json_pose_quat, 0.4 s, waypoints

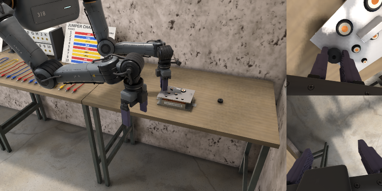R 564 -80 219, 0 0 -100, 0 -100 0, 94. L 424 358 77, 0 0 -100, 76 -65 0, 27. Base. Camera 1020 -637 775, -50 67 -55, 81 59 -3
{"right": {"position": [0.564, -0.080, 0.219], "rotation": [0.000, -1.000, 0.000, 0.000], "gripper": 0.094}, "left": {"position": [0.424, 0.358, 0.077], "rotation": [0.001, 0.910, 0.416, 0.000], "gripper": 0.027}, "base": [0.000, 0.000, 0.000]}

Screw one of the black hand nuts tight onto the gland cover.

{"right": {"position": [0.565, -0.081, 0.219]}, "left": {"position": [0.424, 0.356, 0.077], "rotation": [0.001, 0.908, 0.418, 0.000], "gripper": 0.039}}
